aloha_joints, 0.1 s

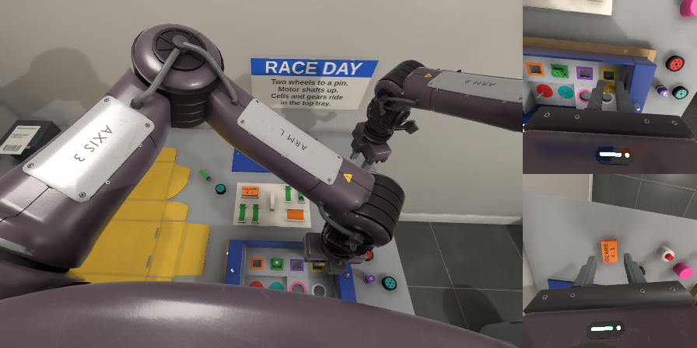R joints 96 29 -123 72 -63 14 26, 573 -230 56, 0 0 -100, -95 -32 0, 45. L joints 95 -14 -111 101 -67 1 29, 274 -117 71, 0 0 -100, 8 -100 0, 19. Torso joints 725. Base. Head 7 57. Camera 126 6 642, 54 7 -84, 12 -99 0
[1.666, -0.243, -1.931, 1.765, -1.177, 0.017, 0.508, 0.17, 1.676, 0.513, -2.144, 1.256, -1.092, 0.241, 0.454, 0.41, 0.725, 0.000, 0.000, 0.000, 0.121, 0.994]

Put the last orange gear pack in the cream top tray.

[1.667, -0.246, -1.935, 1.764, -1.173, 0.015, 0.508, 0.00, 1.678, 0.514, -2.147, 1.258, -1.093, 0.238, 0.449, 0.41, 0.724, 0.000, 0.000, 0.000, 0.120, 0.994]
